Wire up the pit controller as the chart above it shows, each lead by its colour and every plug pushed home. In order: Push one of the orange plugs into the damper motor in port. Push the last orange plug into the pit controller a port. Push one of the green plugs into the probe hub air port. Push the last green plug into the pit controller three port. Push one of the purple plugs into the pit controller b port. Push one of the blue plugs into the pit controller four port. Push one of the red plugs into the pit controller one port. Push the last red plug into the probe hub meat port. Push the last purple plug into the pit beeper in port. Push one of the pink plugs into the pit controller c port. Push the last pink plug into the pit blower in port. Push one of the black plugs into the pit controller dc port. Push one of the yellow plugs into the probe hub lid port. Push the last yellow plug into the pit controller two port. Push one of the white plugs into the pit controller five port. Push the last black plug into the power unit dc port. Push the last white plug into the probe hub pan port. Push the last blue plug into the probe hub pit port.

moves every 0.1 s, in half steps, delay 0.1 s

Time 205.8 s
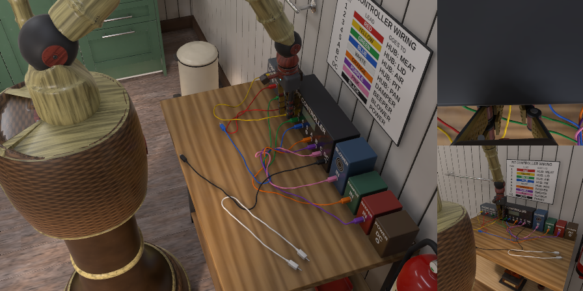C544 R552754550508600503531500405021e490601519

R480446443500502500500
R483452408500508500500
R488470382501516502500
R494488370499524503500
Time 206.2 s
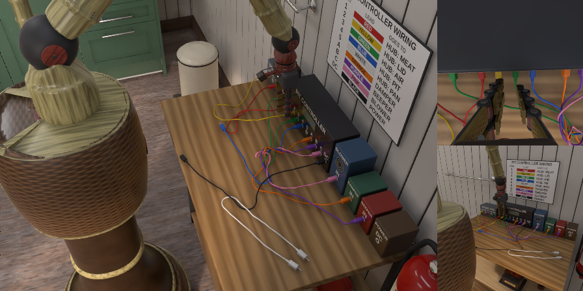C544 R549746540508600502529500404022e488590512

R498498364499530503500
R498498366499534503500
R497496367499538503500
R494496366497542504500
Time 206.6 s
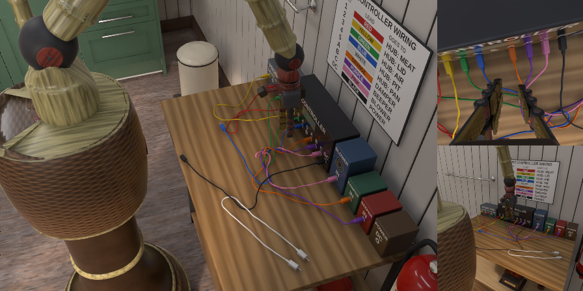C544 R548745514507600502510501401027e490586497

R496498365497544504500
R496498365499546503500
R498498366499548503500
R498496366500548504500
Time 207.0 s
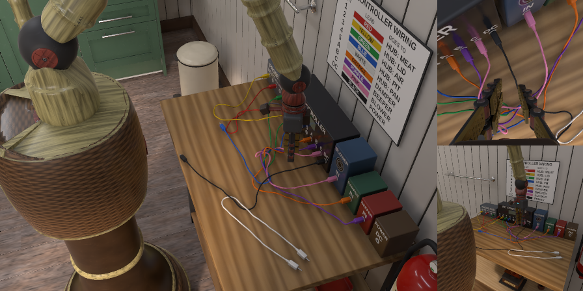C544 R548745487505600500480501402027e492584481

R498496366500546504500
R497496367499546503500
R495498367499544503500
R496498369501542502500
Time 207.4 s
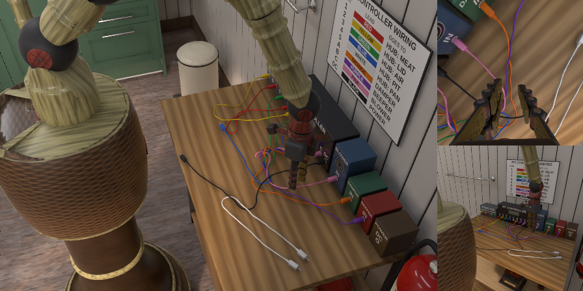C544 R548745460502600500450501414027e492585464

R496498369501538502500
R497500373498534501500
R497508382498528501500
R497520400498520501500
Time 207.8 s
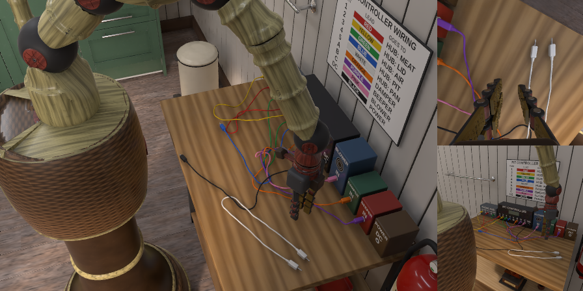C544 R547745434501600501428501430027e491587447

R496536431498512501500
R497546461498508501500
R498540487
R499526498
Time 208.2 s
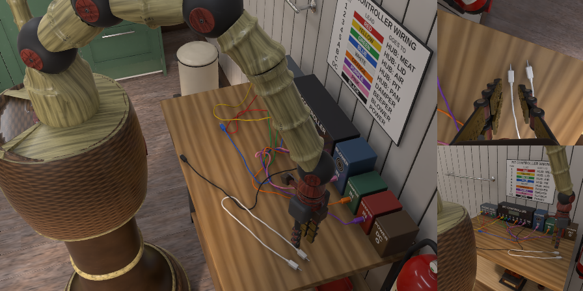C544 R547752418499600501421500439027e492595437

R496510502
hold
hold
hold
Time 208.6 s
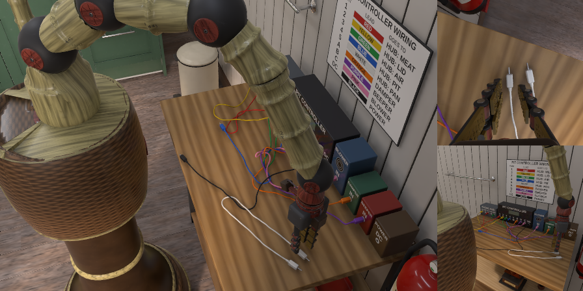C544 R547756417500600500421500439027e493598437

hold
hold
R499496503
R498496505
hold
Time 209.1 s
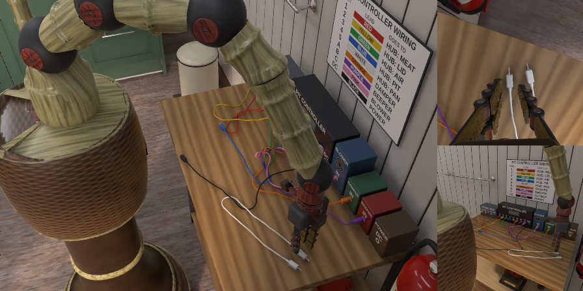C544 R547756417500600500421500439027e493599437

R497496504
hold
hold
R496508502500498500500
R495520503
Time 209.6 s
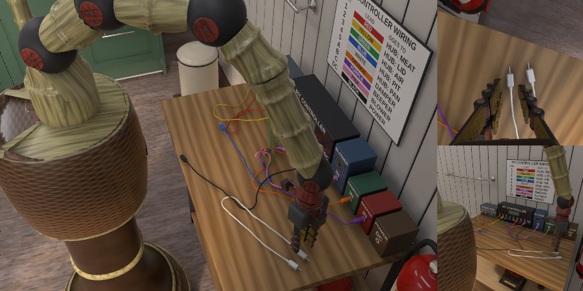C544 R547756418500600500421500439027e493598437

R493524503500498500500
R497516504
R499512503
R496512502499500498472
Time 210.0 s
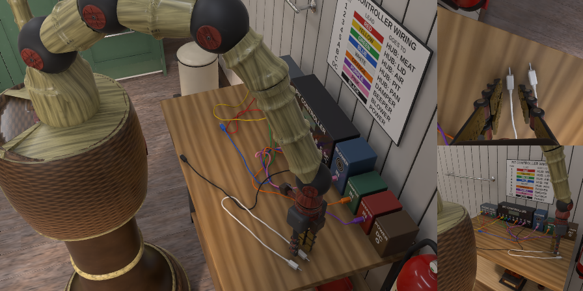C544 R547761418500600500422500438027e494602437

hold
hold
R498496501
hold
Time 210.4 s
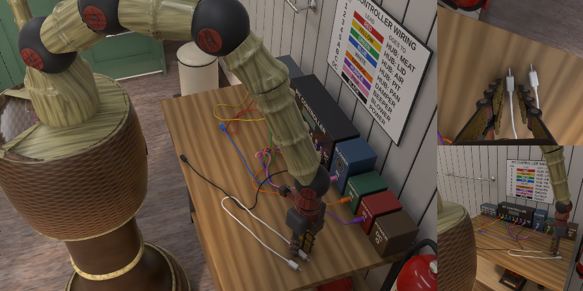C544 R547762418500600500422500438019e494603437

hold
hold
hold
R498492501
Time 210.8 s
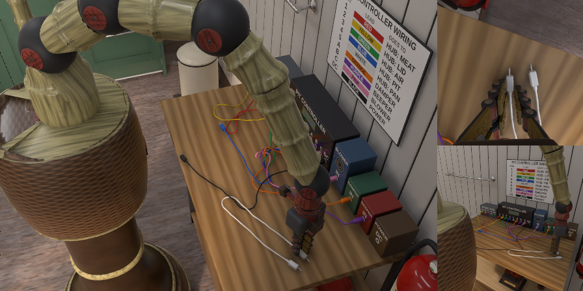C544 R547762418500600500422500438011e495604437

R498476501
R497454504500498500500
R496428520500492500500
R495414540500486500500
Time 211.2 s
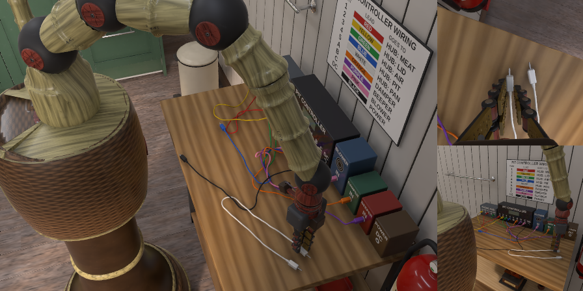C544 R547757419500600500422500437011e494600437

R494426576500476500500
R492452605501470502500
R493478625501462502500
R495490629501458502500
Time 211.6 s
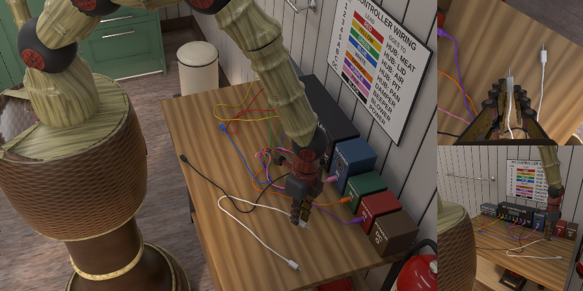C544 R546745435501600500434500425011e491587446

R493496630503452501500
R488498629503450501500
R490496629502448499500
R490496629502448499500
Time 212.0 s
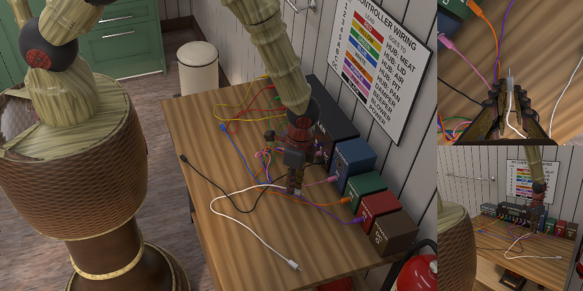C544 R545744460500600500462500408011e492585462

R490496629502448499500
R491498630502450499500
R493498630500452500500
R492498628501456502500
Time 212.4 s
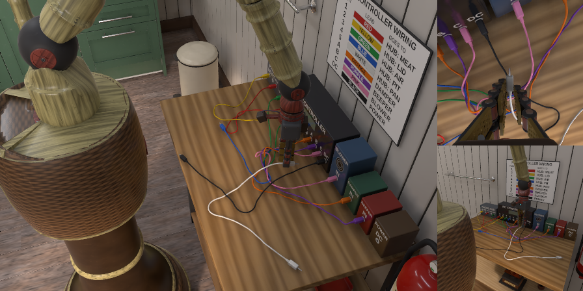C544 R543744486501600500497500400011e491584479

R495498626503460501500
R499502624502466499500
R515514610502472499500
R530524592502480499500
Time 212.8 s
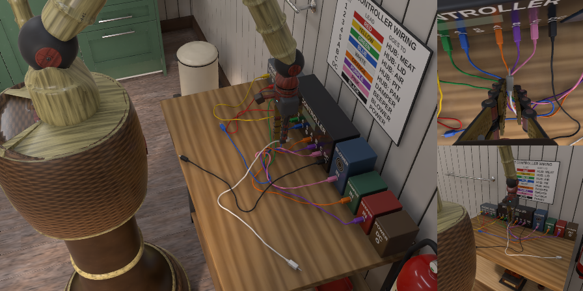C544 R543745512500600499523499403011e490586495

R542532560
R544532532
R536526512
R524516504502500499500
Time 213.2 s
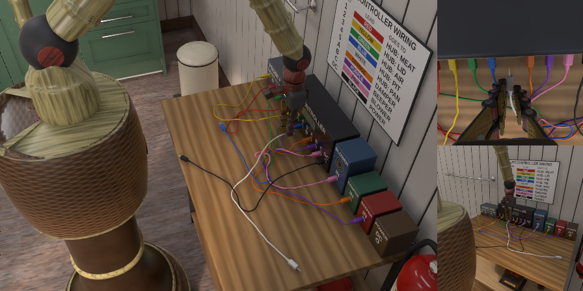C544 R551752523500600499529500404011e493595503

R510506502
hold
hold
hold
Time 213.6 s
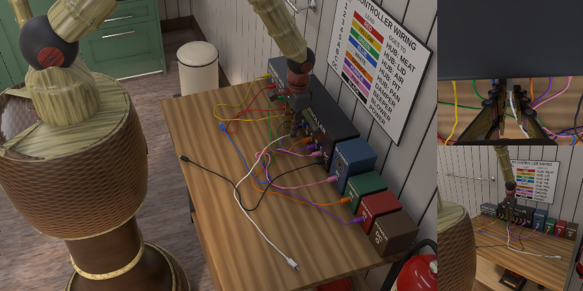C544 R553754524500600500529500404011e494599504

hold
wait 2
R499496494
hold
R499496494
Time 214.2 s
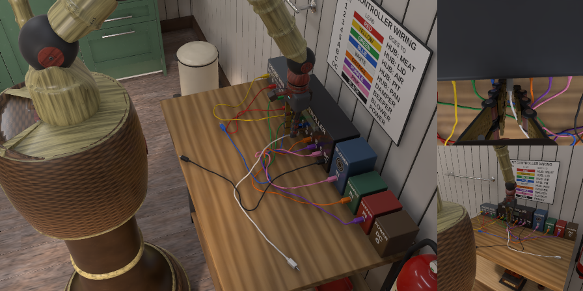C544 R553754524500600500529500404011e494599504

hold
hold
hold
R501498497
R504498498500498500500
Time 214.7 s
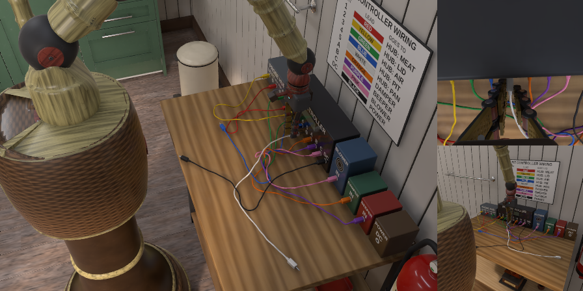C544 R553754523500600500529500404011e494599503

R509498500
R512498501
R512496501502498499500
R511496499
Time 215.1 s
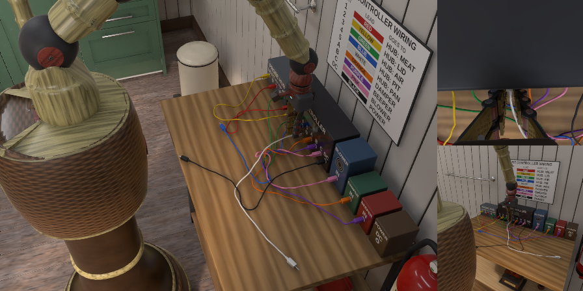C544 R555754524500600500530500405011e495600503

R509496500
R509498500
R510496502
R512498503
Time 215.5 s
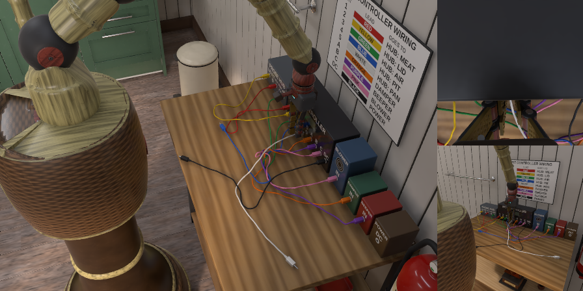C544 R557754524500600500531500405011e496601503

R514498502
R514498502
R517498503
R520498504
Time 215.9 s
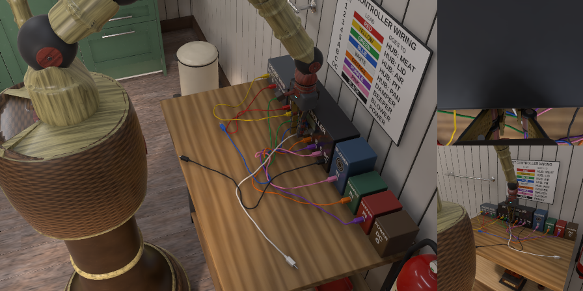C544 R558754525499600500531500405011e496603503

R522498505
R520498506
R525496506
R499498498501500497500
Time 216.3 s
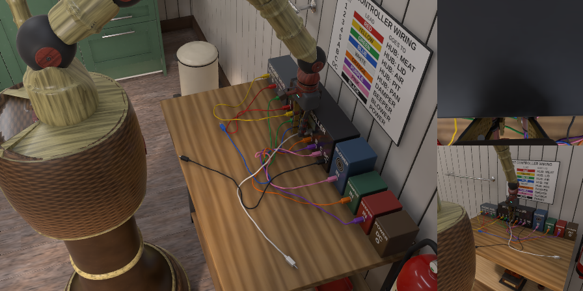C544 R560754525498600500531500405011e497605504

hold
hold
hold
hold
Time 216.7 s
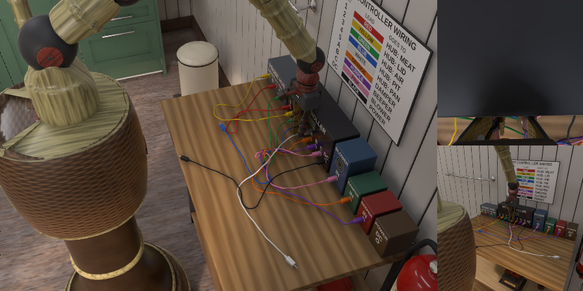C544 R560754525499600500531500405011e497604504

hold
R498496496501500497500
R494496496
hold
hold
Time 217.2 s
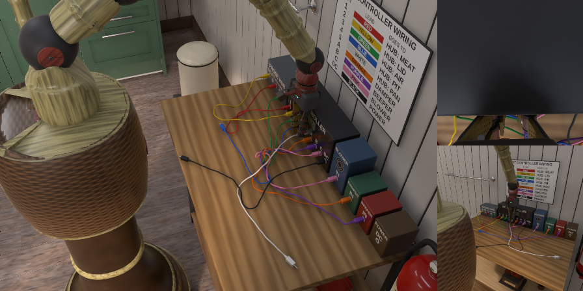C544 R559754525500600500531500405011e496603504

hold
R494496496500500500514
R494496496500500500510
hold
hold
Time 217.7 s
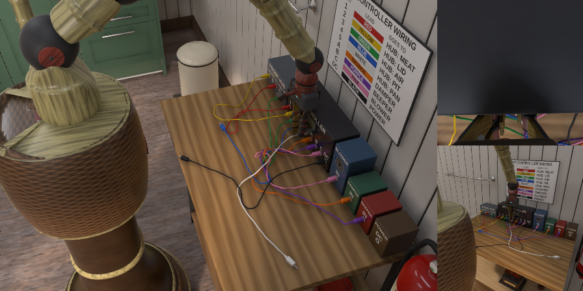C544 R559754525500600500531500405011e496602504

hold
hold
R496486497
R487468495
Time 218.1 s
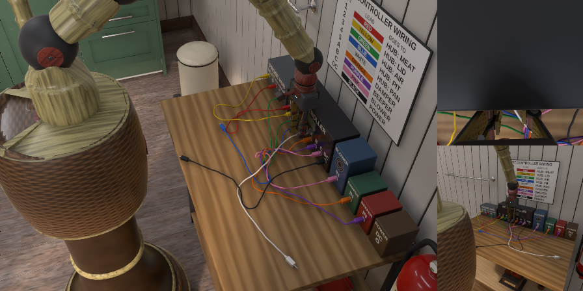C544 R559754525500600500531500405021e496602504

R462452489500496500506
R424450480500490500500
R395462474500472500500
R381478472500448500500
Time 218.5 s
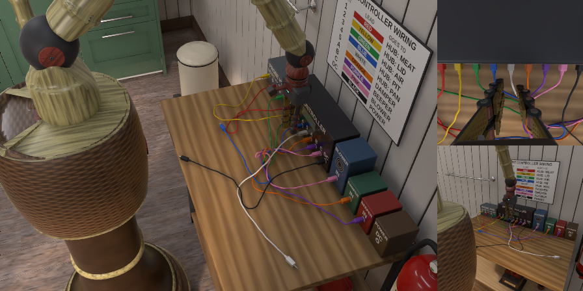C544 R549746522501600500536500407021e492593503

R382492474498430501500
R391498476499422503500
R403498477499420503500
R409498477499418503500
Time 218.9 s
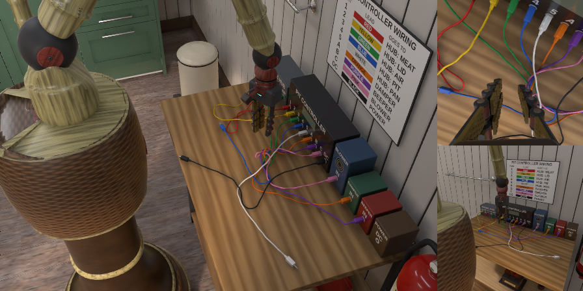C544 R526745518501600500575499434027e484581502

R413496479501418502500
R415496480501418502500
R416496482500418500500
R415498480498418501500
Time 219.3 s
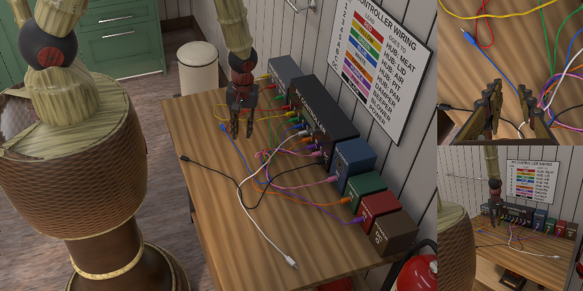C544 R509744514500600500599500485027e478576501

R415498480500418500500
R413498479501420502500
R408498479501420502500
R404498479500418500500
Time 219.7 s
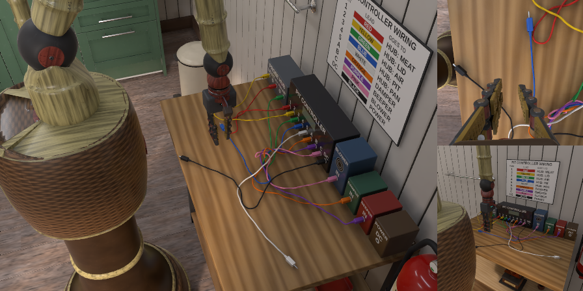C544 R492745510500600500592499540027e473573502

R399504477500422500500
R396512476500430500500
R410526478498444501500
R437540483498462501500
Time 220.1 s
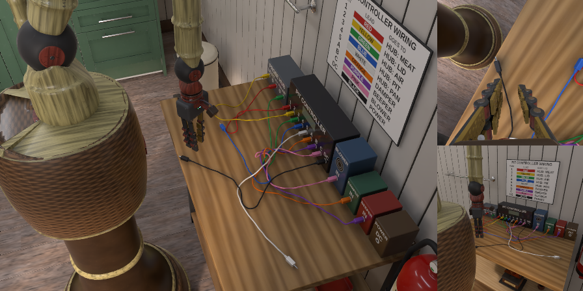C544 R472747506501600500560499580027e468573503

R467546491501480502500
R488538497
R499522498
R498508496
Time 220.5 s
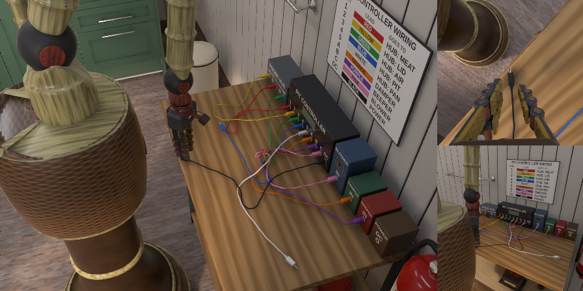C544 R466755505500600500549500587027e469581505

Re547506524
Re545504525
Re539504521
Re534504520
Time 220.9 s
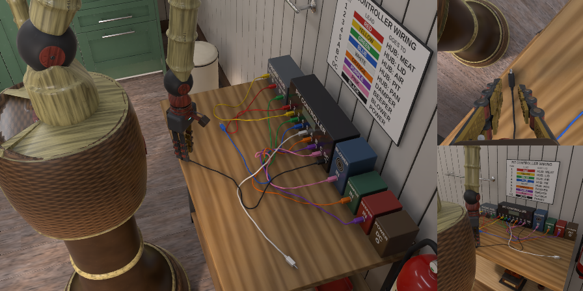C544 R466756505500600500549500587027e471583506

hold
hold
R499510498500498500500
R503520501500494500500
R503524501
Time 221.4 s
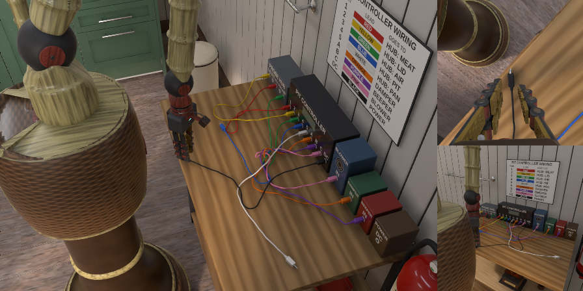C544 R466757505500600500548500588027e471583506

R502518499
R498514496
R498512496499500498472
hold
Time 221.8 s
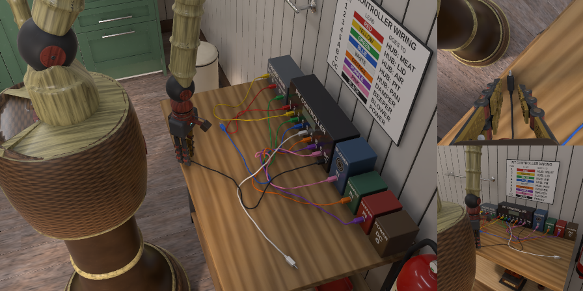C544 R467762505500600500547500589027e474588508

hold
hold
hold
hold
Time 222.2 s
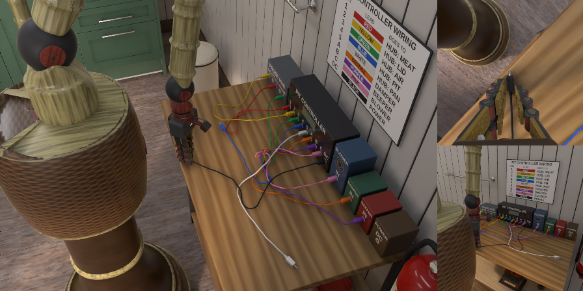C544 R467762505500600500546500589013e474589508

hold
hold
hold
hold
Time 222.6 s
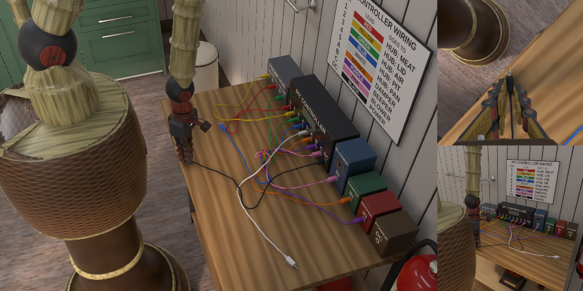C544 R467762505500600500547500589011e474589508

R499494498
R499478498
R500454496502502499500
R514428487502510499500
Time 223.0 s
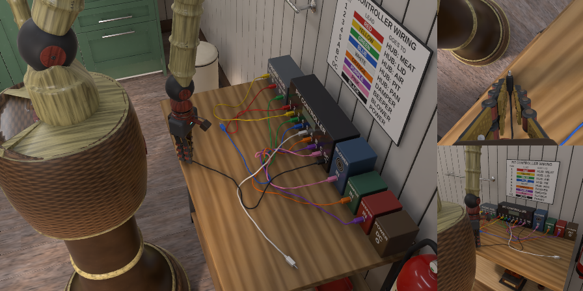C544 R467760505501600500547500589011e473588508

R530416470501520502500
R559428448499532503500
R583454428498540501500
R598480416498548501500
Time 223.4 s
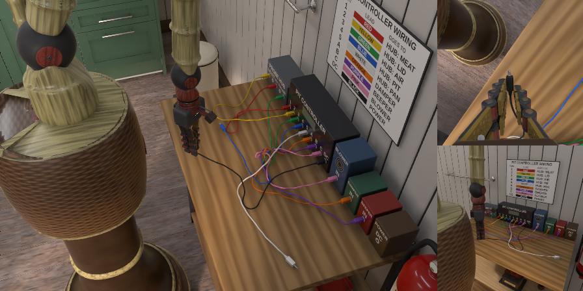C544 R475746498500600500560500580011e470573498

R601494415500554500500
R599498414500562500500
R598498412499566498500
R597498410499570498500
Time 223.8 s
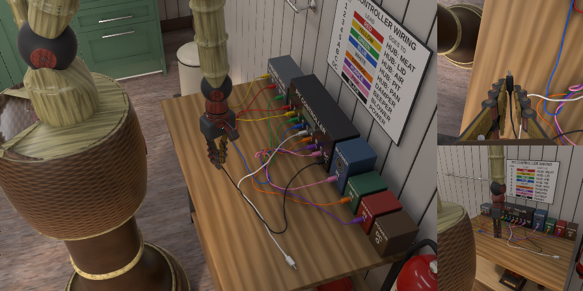C544 R495744482500600501586500552011e475572481

R598498412499572498500
R598498412500574500500
R600498413498574501500
R600498413497576499500
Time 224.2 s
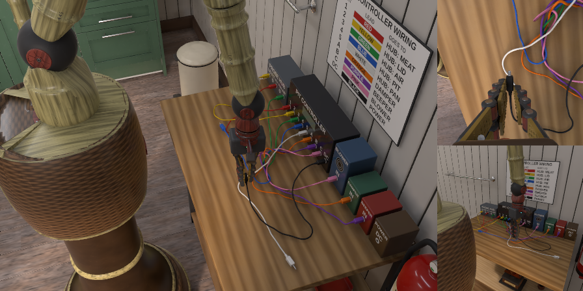C544 R515744464500600501600500504011e481575467

R599498415497576499500
R598496416497574499500
R598496416497572499500
R598496416499570498500
